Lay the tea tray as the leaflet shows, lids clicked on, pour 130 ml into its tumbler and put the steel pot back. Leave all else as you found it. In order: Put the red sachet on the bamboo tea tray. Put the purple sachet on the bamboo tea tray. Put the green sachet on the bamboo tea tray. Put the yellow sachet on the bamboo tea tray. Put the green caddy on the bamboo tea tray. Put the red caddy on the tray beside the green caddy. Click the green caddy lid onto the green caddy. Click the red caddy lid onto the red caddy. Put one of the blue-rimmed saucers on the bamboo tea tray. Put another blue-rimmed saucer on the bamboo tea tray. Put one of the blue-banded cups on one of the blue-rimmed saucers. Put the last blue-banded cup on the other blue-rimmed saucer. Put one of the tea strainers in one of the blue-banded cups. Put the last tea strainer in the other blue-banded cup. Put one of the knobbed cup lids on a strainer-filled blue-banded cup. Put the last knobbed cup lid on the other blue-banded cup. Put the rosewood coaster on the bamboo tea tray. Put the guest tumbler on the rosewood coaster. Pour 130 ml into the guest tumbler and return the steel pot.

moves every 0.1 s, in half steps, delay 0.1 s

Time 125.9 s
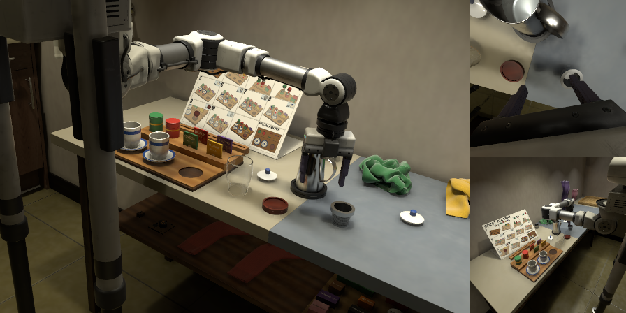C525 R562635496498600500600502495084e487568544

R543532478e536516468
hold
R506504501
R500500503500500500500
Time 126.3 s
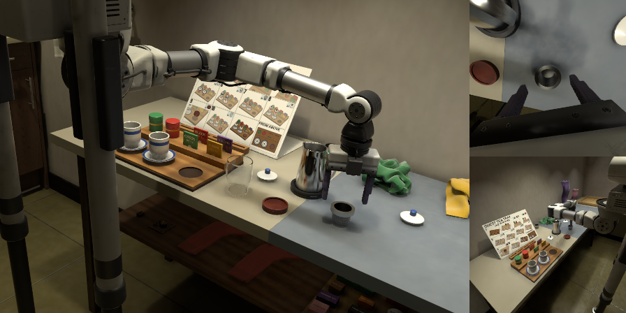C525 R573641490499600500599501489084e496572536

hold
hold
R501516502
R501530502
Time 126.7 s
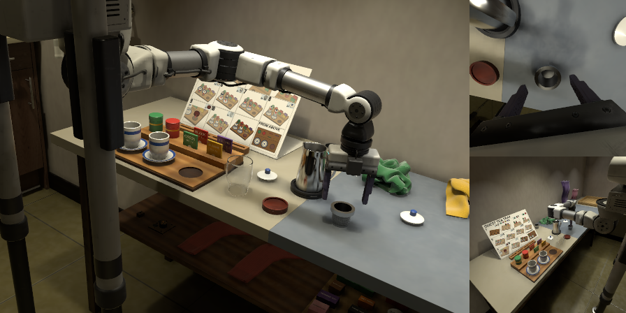C525 R573641490499600500599501489084e496572536

R500538500
R500532500
R500518500
hold
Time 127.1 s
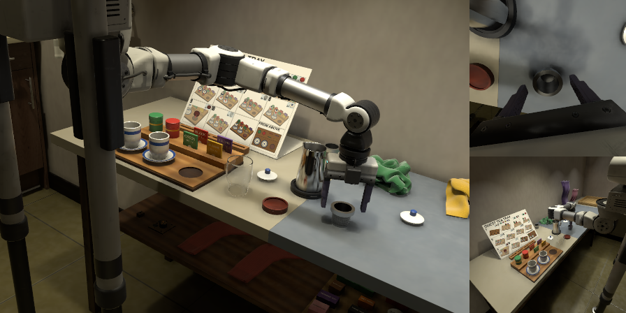C525 R573647490499600500599501489084e497575536

hold
R500500500500500500460
R500500500500500500460
R500500500500500500460
hold
R500500500500500500460
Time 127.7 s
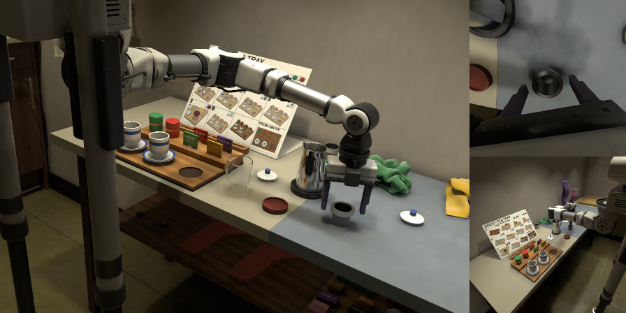C525 R573648490499600500599501489074e497575536

R500500500500500500460
R498496501500500500490
R492470506500500500490
R479440513500500500490
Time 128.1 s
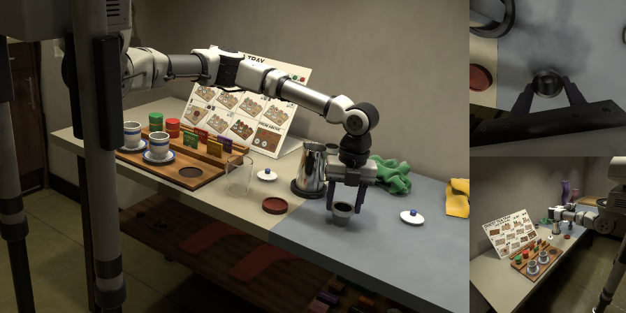C525 R573648490499600500599501489057e497575536

R451420528
R422420545
R401432558
R392446562
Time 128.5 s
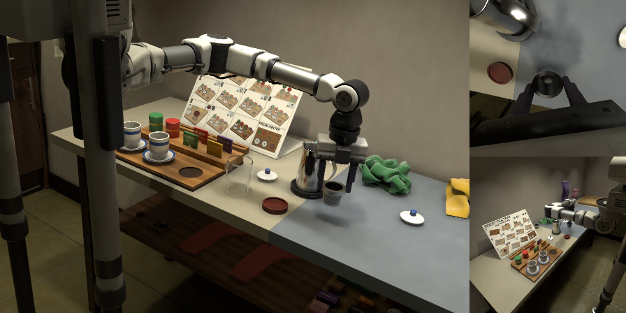C525 R564634496500600500599500489057e488568543

R389456565
R387462566e377482548
R385468567e371492540
R384474568
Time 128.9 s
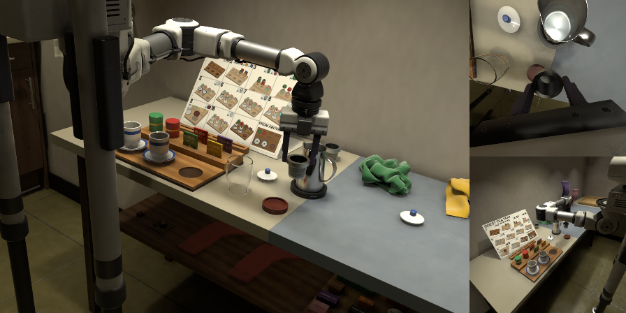C525 R543624508500600500599500489057e465562555

R384476568
R381480568
R382482569
R382486569
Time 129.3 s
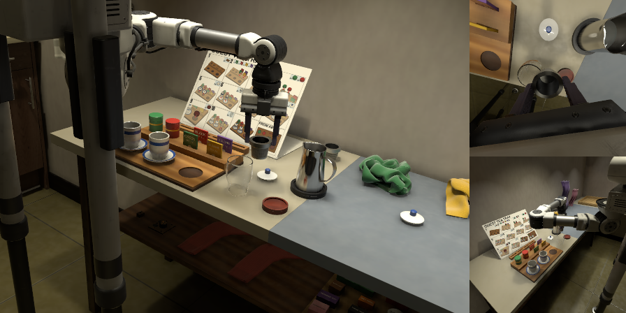C525 R520619522500600499599500490057e437560559

R384488568
R383490566e358506463
R384490568
R382494569
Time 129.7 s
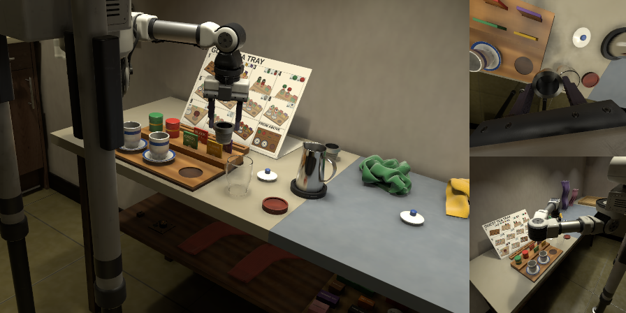C525 R496616535500600499599500489057e408560554

R382494569
R384498568500500500500
R384500568
R384502568
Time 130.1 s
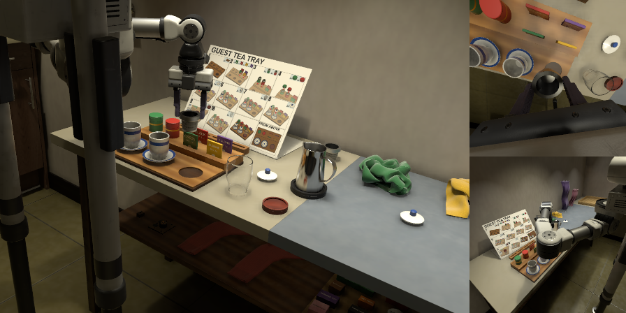C525 R473615549500600499599499489057e383561541

R384504568e427514427
R384508568
R385516567
R390520563
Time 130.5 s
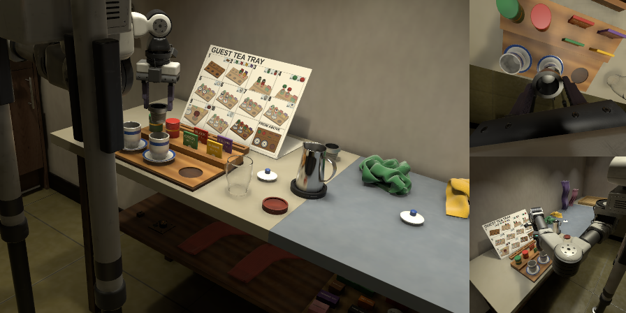C525 R449616563501600499599499489057e367564526

R414528548
R442532533
R473524517
hold
